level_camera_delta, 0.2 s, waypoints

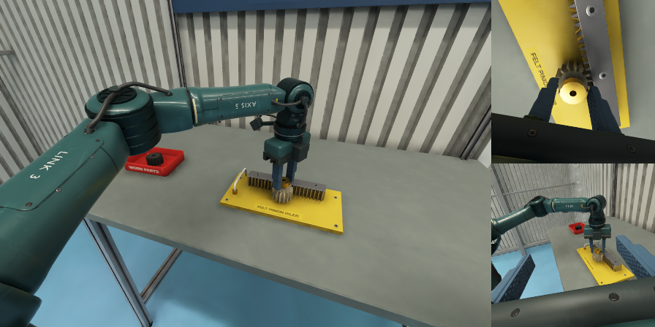R 325 87 155, -81 7 58, 57 -10 82, 110. L 95 311 431, 0 100 0, 75 0 67, 40. Base. Camera 382, 0 52 86, 100 0 0

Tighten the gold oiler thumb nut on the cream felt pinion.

L500500499499446500500 B500500500
